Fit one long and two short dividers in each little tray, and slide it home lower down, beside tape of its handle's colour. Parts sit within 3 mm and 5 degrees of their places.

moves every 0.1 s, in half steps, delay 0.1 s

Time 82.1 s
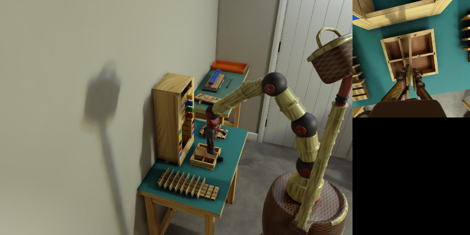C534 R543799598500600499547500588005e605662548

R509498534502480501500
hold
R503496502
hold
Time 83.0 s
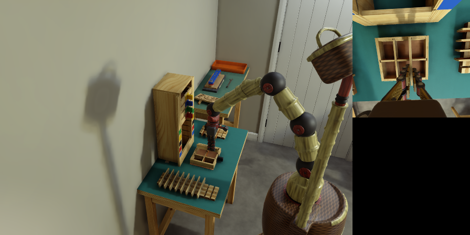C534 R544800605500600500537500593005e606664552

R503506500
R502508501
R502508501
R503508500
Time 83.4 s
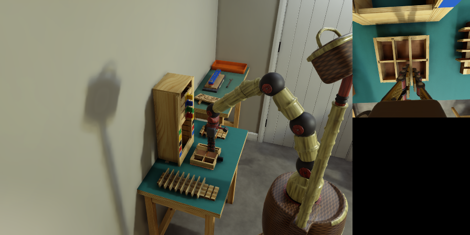C534 R544802605500600500537500593005e605665553

R503508500
R501506498
R501508498
R503510500
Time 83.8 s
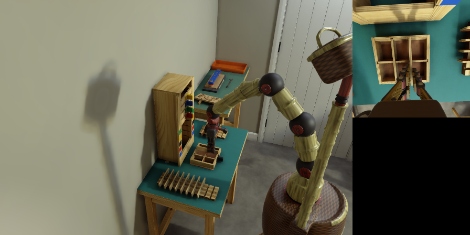C534 R544804605500600500537500593005e604666553

R503510500
R503510500
R503510500
R503510500
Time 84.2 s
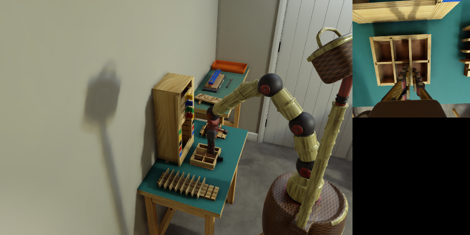C534 R544806605499600500537500593005e603666554

R503510500
R503512500
R503512500
R503510500
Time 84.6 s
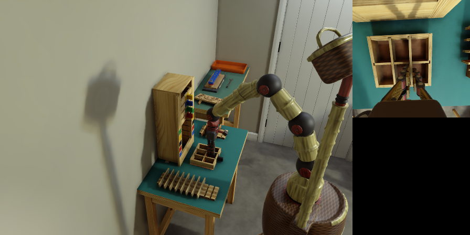C534 R544808605499600500537500593005e602668555

R503510500
R503510500
R503508500
R503510500
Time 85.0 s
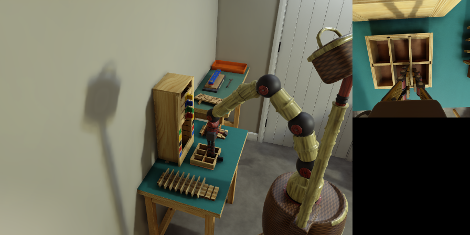C534 R544809605499600500537500593005e602668555

hold
hold
R502498501500500500500
hold
hold
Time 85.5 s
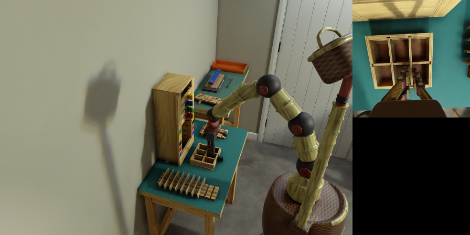C534 R544809605500600500537500593005e602668555

hold
R503496500
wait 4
R503496500500500500513
hold
hold
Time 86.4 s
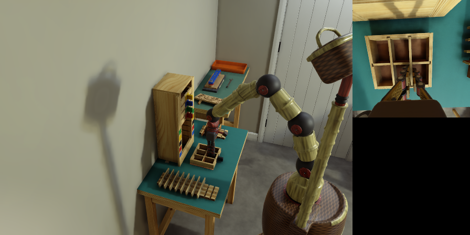C534 R544809605500600500537500593005e602668555

hold
hold
hold
R500496500
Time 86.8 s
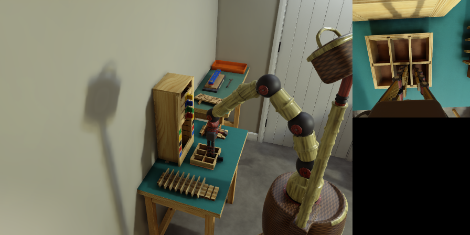C534 R544809605500600500537500593019e602668555

R501492498
R503478500
R504460501
R510456507503500510500
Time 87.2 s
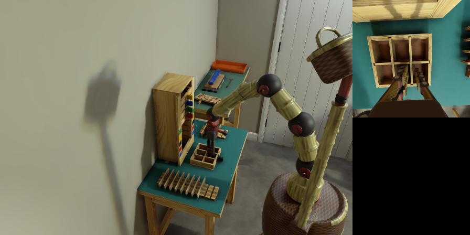C534 R544806605500600500537500593019e602667555

R518470516506500519500
R526486522509500524500
R525494526511500528500
R525496526512500531500
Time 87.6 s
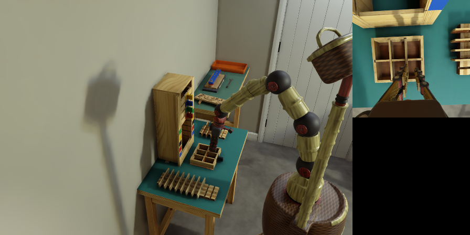C534 R548801608485599505536500593019e611662552

R528496526512500531500
R528496523511500526500
R523496519510500520500
R513496512506500515500
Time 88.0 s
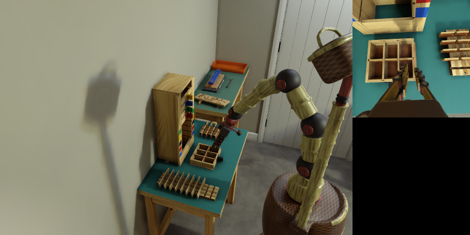C534 R553801614465593513536500593019e621660550

R506498505
hold
hold
hold
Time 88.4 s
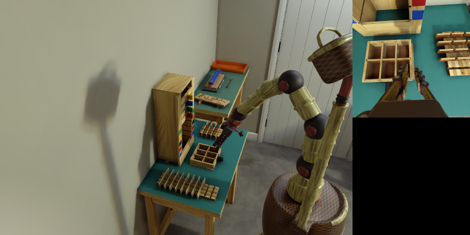C534 R554801615460591515536500593019e624661549

hold
hold
R500496497
hold
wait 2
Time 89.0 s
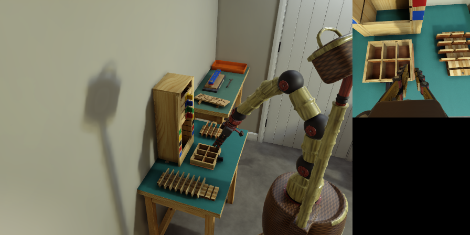C534 R554801615461591515536500593019e624661549

R500508500
R496518502
R489528504
R485530507500500500481
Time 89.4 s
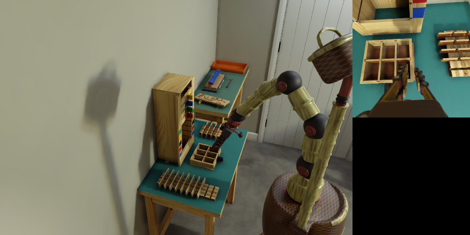C534 R553804615461591515536500593019e622662551

R490528503
R493516502
R498506499
hold
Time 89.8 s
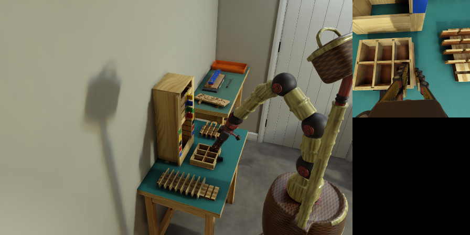C534 R550810616461591515536501593019e619666554

hold
R502498501
hold
hold
